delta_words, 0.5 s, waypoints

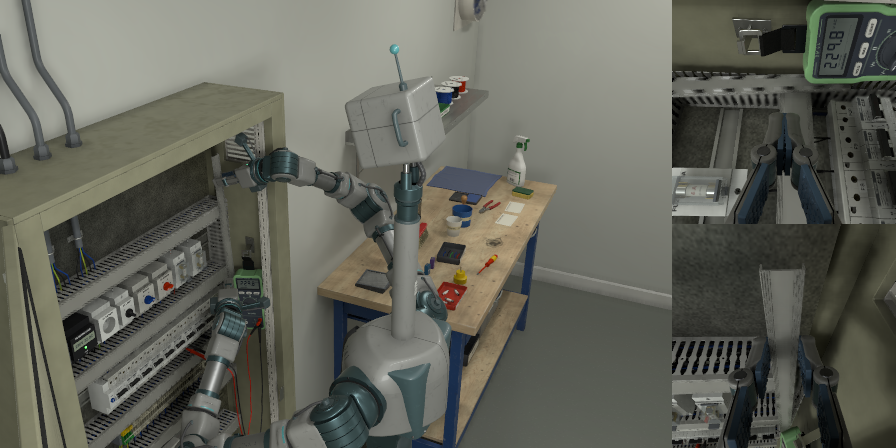R -303 691 1710, -79 36 50, 49 -11 86, 24. L -297 965 1635, -14 1 99, 0 100 -1, 0. Base. Camera 1427, 0 43 90, 100 1 0

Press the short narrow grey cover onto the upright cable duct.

R down 59 away 1 tipaway 0 close 24 L right 5 away 24 B500500500
